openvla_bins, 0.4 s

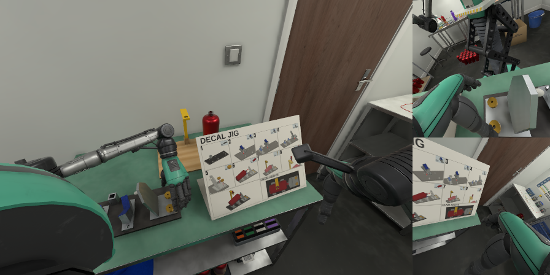R 273 139 385, 2 80 60, 50 -53 69, 96, tips 15 -12 123, 21 106 124, 4 106 125, -13 107 122, -28 104 102. L -127 203 575, -15 87 47, -57 -47 67, 96, tips 15 12 123, 21 -104 125, 4 -107 125, -13 -107 122, -28 -104 102. Base. Head 30 34. Camera 584, -2 -80 -60

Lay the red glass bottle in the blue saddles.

128 128 128 128 128 128 255 128 128 128 128 128 128 128 128 128 128 128 128 128 128 128 130 121 135 115 79 108 255 128 128 128 128 128 128 128 128 128 128 128 128 128 128 128 128 128 128 128 128
